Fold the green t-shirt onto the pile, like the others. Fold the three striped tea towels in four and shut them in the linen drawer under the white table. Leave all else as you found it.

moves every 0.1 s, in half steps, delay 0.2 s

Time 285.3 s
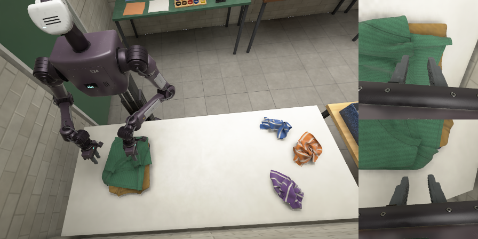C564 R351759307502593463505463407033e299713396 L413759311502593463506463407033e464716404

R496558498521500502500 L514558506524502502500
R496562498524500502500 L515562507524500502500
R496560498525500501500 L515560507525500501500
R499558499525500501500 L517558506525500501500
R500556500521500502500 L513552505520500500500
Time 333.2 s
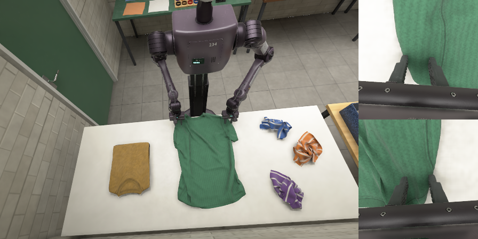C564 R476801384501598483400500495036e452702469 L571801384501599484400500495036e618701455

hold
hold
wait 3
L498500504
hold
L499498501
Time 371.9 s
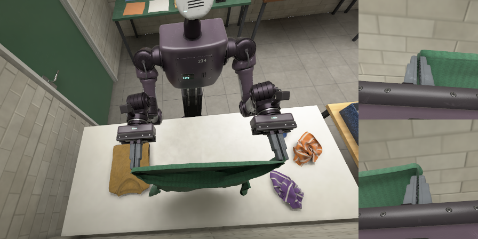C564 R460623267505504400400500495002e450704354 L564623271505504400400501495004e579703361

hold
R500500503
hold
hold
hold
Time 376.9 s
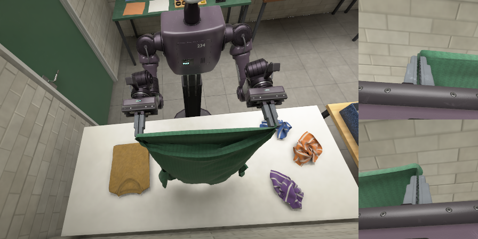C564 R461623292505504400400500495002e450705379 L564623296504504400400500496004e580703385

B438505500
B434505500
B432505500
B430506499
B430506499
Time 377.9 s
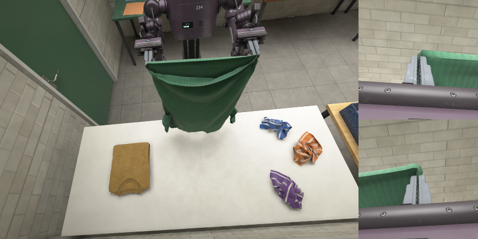C564 R462623365504504400400500496002e452705452 L566623369504504400400500496004e582703458

B440505500
B444505500
B448504500
B453503499
B459503500
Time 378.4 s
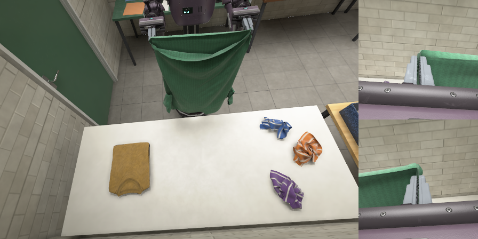C564 R463623403504503400400500496002e453705487 L566623407504504400400500496004e583702493

B465503500
B471502500
B477502500
B483502500
B490501500
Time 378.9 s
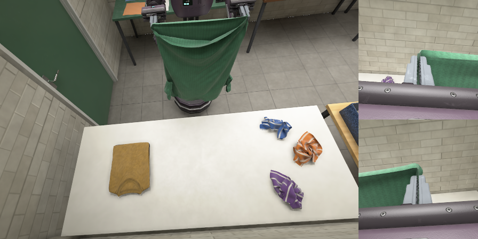C564 R463623423504503400400500496002e454705509 L567623427504504400400500496004e583702515

hold
hold
hold
hold
hold
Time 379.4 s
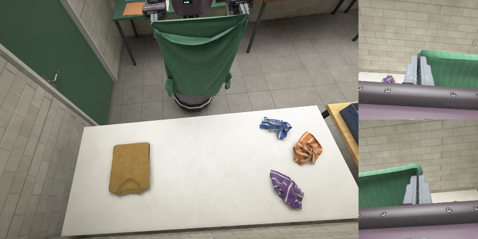C564 R464624426504504400400500496002e454705514 L567624430504504400400500496004e583702520

hold
hold
hold
hold
hold
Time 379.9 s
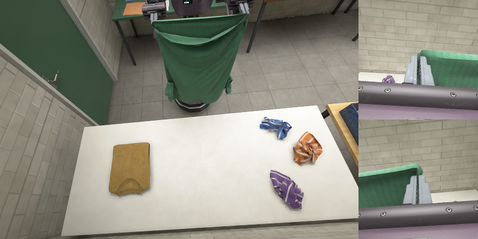C564 R464623427504504400400500496002e454705514 L567623431504504400400500496004e583703520

hold
hold
hold
R500498506 L500498506
hold
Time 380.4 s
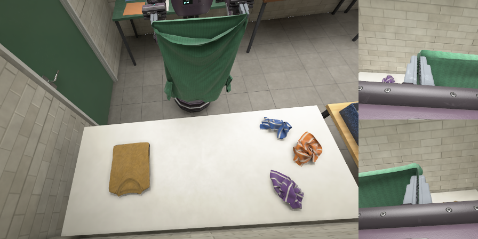C564 R464623427504504400400500496002e454705514 L567623431504504400400500496004e583703520

hold
hold
hold
hold
hold
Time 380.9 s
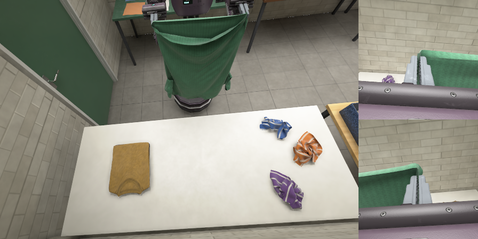C564 R464624427504504400400500496002e454705514 L567623431504504400400500496004e583703520

hold
hold
hold
hold
hold
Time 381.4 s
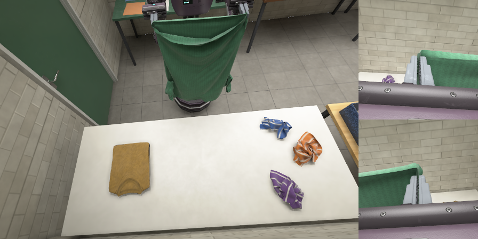C564 R464623427504504400400500496002e454705514 L567623431504504400400500496004e583703520

hold
hold
hold
hold
hold
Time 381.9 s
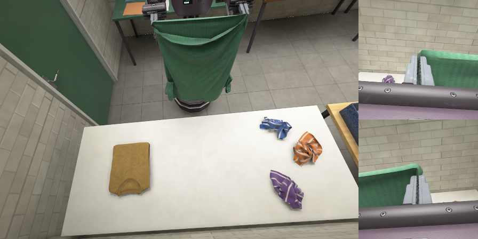C564 R464624427504504400400500496002e454705514 L567623431504504400400500496004e583703520

hold
hold
hold
hold
hold
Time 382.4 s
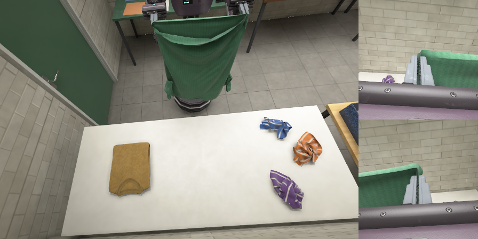C564 R464624427504504400400500496002e454705514 L567623431504504400400500496004e583703520

hold
hold
hold
hold
hold
hold
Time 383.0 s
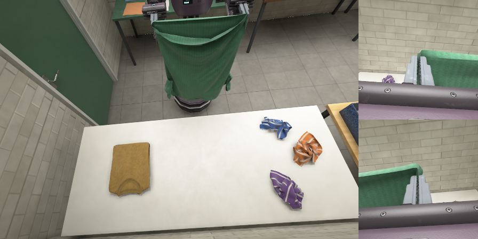C564 R464624427504504400400500496002e454705514 L567623431504504400400500496004e583703520

hold
hold
hold
hold
hold
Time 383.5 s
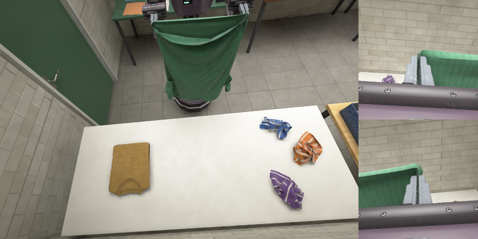C564 R464624427504504400400500496002e454705514 L567623431504504400400500496004e583703520

hold
R500536500506500500500 L500536500506500500500
R499574499514500500500 L500574497514500500500
R499586499516500502500 L500588497517500500500
R500586497516500502500 L501586499517500500500
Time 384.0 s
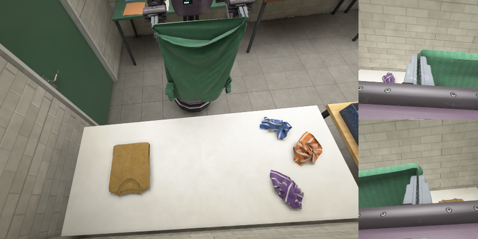C564 R464627426504506400400500496002e454706516 L567627430504506400400500496004e583704522

R500588497517502500500 L501586499516500502500
R500588497517502500500 L500586497514500500500
R497588497517500500500 L499588496516500499500
R499586496517500500500 L500586497517500500500
R500584497516500502500 L501586499517500500500
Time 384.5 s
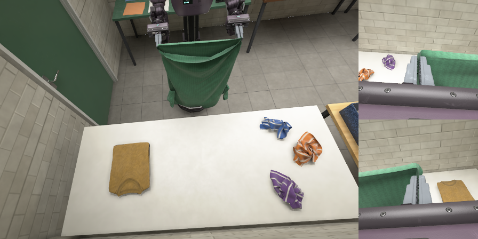C564 R464654425503523403400500496002e453714530 L567654429504522403400500496004e586711535

R499586499516500502500 L499586499517500500500
R499588499517500500500 L499588499517500500500
R499590499520500500500 L500590497518500502500
R499592499520500500500 L500594497520500500500
R500592497520500500500 L499592499520500500500
